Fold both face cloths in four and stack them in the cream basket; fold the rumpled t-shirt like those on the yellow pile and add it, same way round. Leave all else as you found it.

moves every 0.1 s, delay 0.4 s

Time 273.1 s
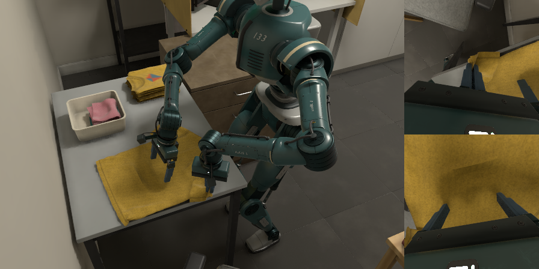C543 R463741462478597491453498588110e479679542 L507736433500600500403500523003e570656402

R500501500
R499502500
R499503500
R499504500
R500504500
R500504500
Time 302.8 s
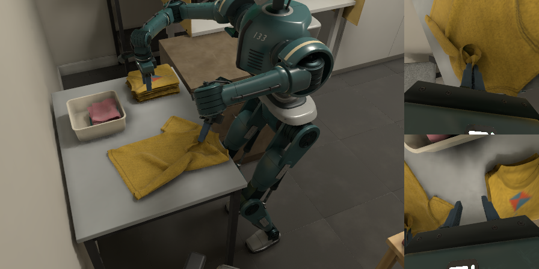C543 R444717555500600500462500593046e472667624 L499736492461577449535563569003e506658456

hold
hold
L498500498500499500500
L496499497500498499500
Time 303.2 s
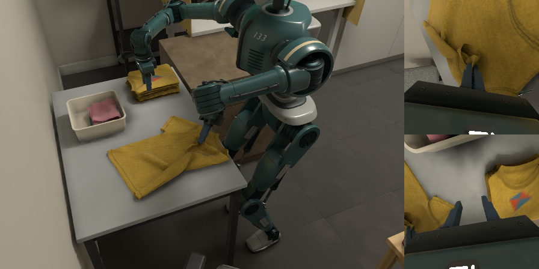C543 R444717555500600500462500593046e472667624 L499738492460576449538564567003e505659457

L493498496500498499500
L491498495500497500500
L491499495500497500500
L491500496500497500500e500497500
L491501496499497500500e499495500
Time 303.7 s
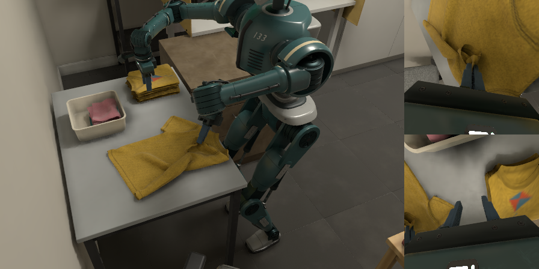C543 R444717555500600500462500593046e472667625 L497737491462577448537564567003e506658456

L490501496499497500500
L491502496500496500500
L491503496501496500500
L493503497
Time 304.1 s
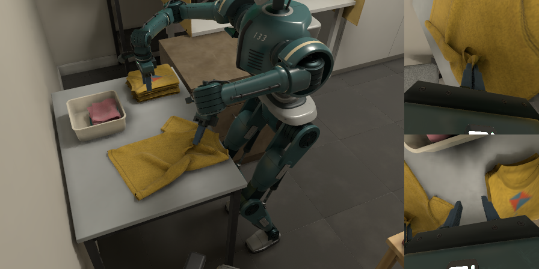C543 R444717555500600500462500593046e472667625 L493737489464576446534564569003e506657455

L495502498500499500500
hold
hold
L500500500
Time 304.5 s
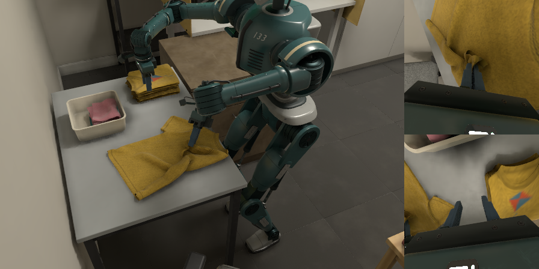C543 R444717555500600500462500593046e472667625 L489738488467577445530564571003e506657454

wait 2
L504501499
L508502498
L512502497500501500500
L513502498500502500514
L510501500500502500505
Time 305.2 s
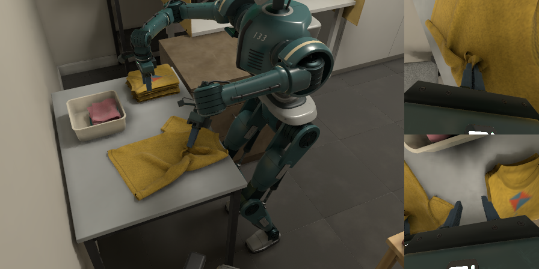C543 R444717555500600500462500593046e472667625 L489738487467577445530564571003e506657454

L506500501500502500513
L504499502
L503498503499500500523
L502497504
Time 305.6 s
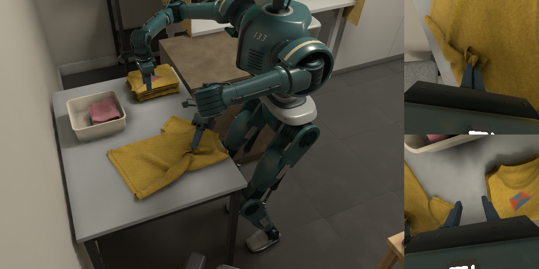C543 R444717555500600500462500593046e472667625 L493739486466577445531564570003e507658453

L501495504500500500515
L502493506502500500500
L503492509503500499503
L504489510504500498500
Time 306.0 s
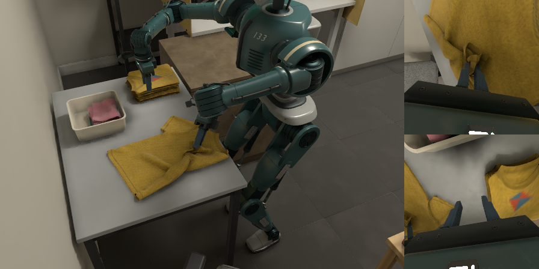C543 R444717555500600500462500593046e472667625 L495739487465576445532564569021e506658454

L504485510506499497500
L501481504509495496500
L497478498511491495500
L493476493512489495500e513482470
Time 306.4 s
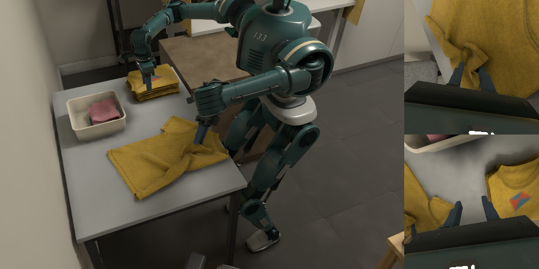C543 R444717555500600500462500593046e472667625 L496736490466578448533562571035e506657454

L492477491513489496500
L490481488513489497500
L488487485512488497503
L485492481510487499500
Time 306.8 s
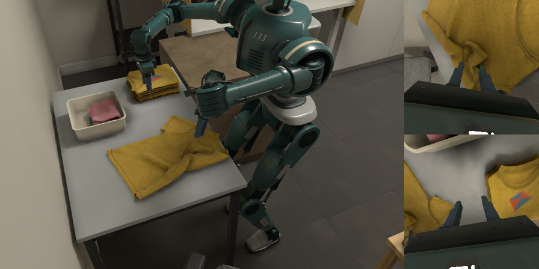C543 R444717555500600500462500593046e472667625 L496727491476587456529549582035e510651444

L481495476510486500500
L477497470510486501500
L474497465509486501500
L472497463509486502500
